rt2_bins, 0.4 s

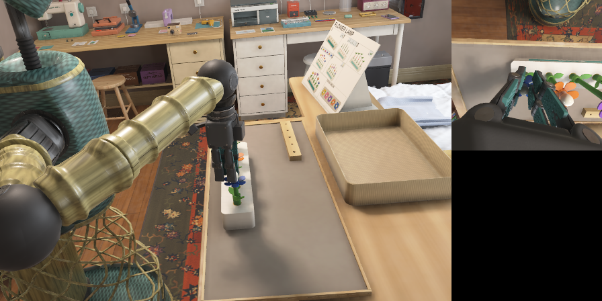R 571 -280 151, 0 0 -100, 25 97 0, 16. Base. Camera 615 -1110 673, -4 87 -49, 100 0 -9

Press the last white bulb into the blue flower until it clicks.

0 128 128 120 128 128 128 254 128 128 128
